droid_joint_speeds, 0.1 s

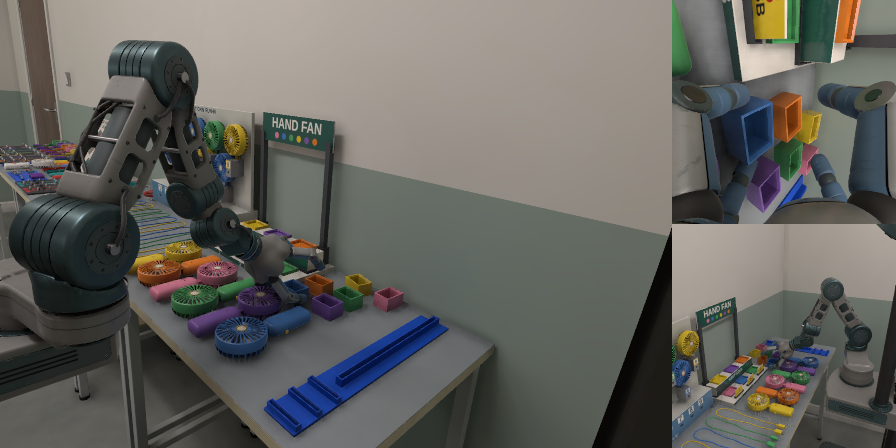R joints 76 -101 27 140 24 -36 74, 551 -73 57, 81 3 -59, 44 -69 58, 97, tips 0 -58 157, 58 0 158, 0 58 158, -58 0 158. Torso joints 546. Base. Camera -7 -760 464, 67 68 -30, 73 -68 7

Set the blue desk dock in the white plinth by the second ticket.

[0.00, 0.00, 0.00, 0.00, 0.00, 0.00, 0.00, 0.45, 0.000, 0.000, 0.000, -0.012, 0.000, 0.000, 0.000, -0.012, 0.000, 0.012, 0.000, 0.000, 0.000, 0.000, 0.000, 0.00]
